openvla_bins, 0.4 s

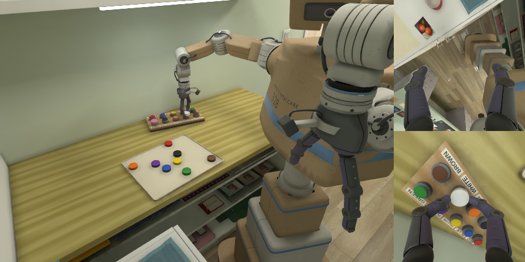R -62 -107 1328, 3 85 52, -36 50 -79, 33, tips 0 -25 146, 0 25 147. L 202 91 398, 3 85 52, -17 -51 84, 126, tips 0 75 146, 0 -74 147. Base. Camera 661, -3 -85 -52

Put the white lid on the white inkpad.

127 133 133 128 128 128 67 128 122 129 128 136 130 128 128 128 128 128 128 255 128 128 128 128 128 128 128 128 128
